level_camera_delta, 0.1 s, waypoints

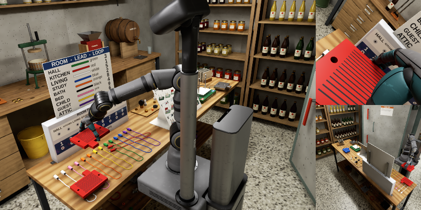R -320 559 869, -3 100 -2, -79 -1 61, 81, tips 12 -18 100, 18 93 103, 3 91 104. Base. Camera 823, -2 44 90, 100 4 0

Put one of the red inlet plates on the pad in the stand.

R500499500500500500500t499519505i499489504m501487501 B500455500
